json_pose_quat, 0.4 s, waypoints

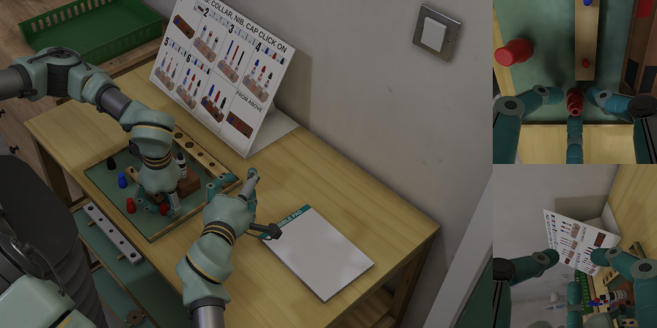R 517 -190 205, 84 52 -16, -38 35 -85, 39, tips 0 -28 146, 24 14 147, -24 14 147. L 439 -10 33, 0 0 -100, 87 49 0, 28, tips 0 22 147, 19 -11 147, -19 -11 146. Base. Camera -2 -765 1065, 47 51 -72, 74 -67 1
{"right": {"position": [0.517, -0.190, 0.205], "rotation": [0.630, -0.547, 0.529, -0.156], "gripper": 0.039, "thumb": [0.000, -0.028, 0.146], "index": [0.024, 0.014, 0.147], "middle": [-0.024, 0.014, 0.147]}, "left": {"position": [0.439, -0.010, 0.033], "rotation": [0.000, -0.506, -0.863, -0.002], "gripper": 0.028, "thumb": [0.000, 0.022, 0.147], "index": [0.019, -0.011, 0.147], "middle": [-0.019, -0.011, 0.146]}, "base": [0.000, 0.000, 0.000]}

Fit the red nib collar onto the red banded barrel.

{"left": {"gripper": 0.019, "thumb": [0.000, 0.017, 0.147], "index": [0.015, -0.009, 0.147], "middle": [-0.016, -0.009, 0.146]}}
